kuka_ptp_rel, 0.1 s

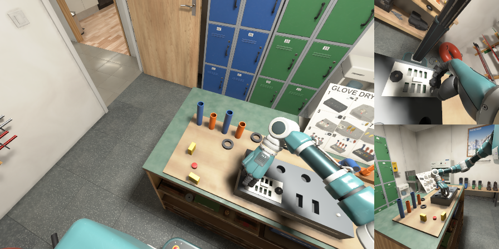R joints 52 33 -68 83 93 -100 -113, 433 -101 105, 0 0 -100, -93 36 1, 27, tips 15 26 124, 23 67 125, 7 68 125, -9 40 66, -21 39 59. Torso joints 877. Base. Camera 124 27 732, 56 25 -79, 40 -92 0

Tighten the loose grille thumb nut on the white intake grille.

PTP_REL {A1 1.72, A2 0.39, A3 -2.71, A4 0.09, A5 1.49, A6 1.32, A7 -0.53}
GRIP(20.1)
SET_thumb({thumb_x 0.0, thumb_y 0.9, thumb_z 0.0})
SET_index({index_x 0.0, index_y -1.4, index_z 0.0})
SET_middle({middle_x 0.0, middle_y -1.2, middle_z 0.0})
